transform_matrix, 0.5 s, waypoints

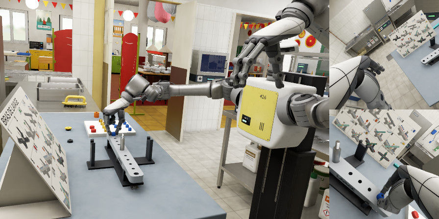R 733 -163 73, 0 0 -100, 99 11 0, 4, tips 16 35 134, 18 63 136, 7 49 67, -12 47 60. L 540 439 385, 0 0 -100, -100 0 0, 104, tips 9 10 133, 25 -112 135, 7 -113 135, -11 -113 131. Base. Camera 964 911 440, -39 -89 -23, -92 38 9
right matrix: -0.106 0.994 0.000 0.733 0.994 0.106 0.001 -0.163 0.001 0.000 -1.000 0.073; gripper: 0.004; thumb: 0.016 0.035 0.134; index: 0.018 0.063 0.136; middle: 0.007 0.049 0.067; ring: -0.012 0.047 0.060
left matrix: 0.000 -1.000 -0.003 0.540 -1.000 0.000 -0.002 0.439 0.002 0.003 -1.000 0.385; gripper: 0.104; thumb: 0.009 0.010 0.133; index: 0.025 -0.112 0.135; middle: 0.007 -0.113 0.135; ring: -0.011 -0.113 0.131
base: 0.000 0.000 0.000

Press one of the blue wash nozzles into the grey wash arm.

right matrix: -0.106 0.994 -0.002 0.732 0.994 0.106 0.000 -0.164 0.000 -0.002 -1.000 0.072; gripper: 0.007; thumb: 0.016 0.033 0.134; index: 0.017 0.064 0.136
left matrix: 0.000 -1.000 -0.002 0.539 -1.000 0.000 -0.001 0.439 0.001 0.002 -1.000 0.386
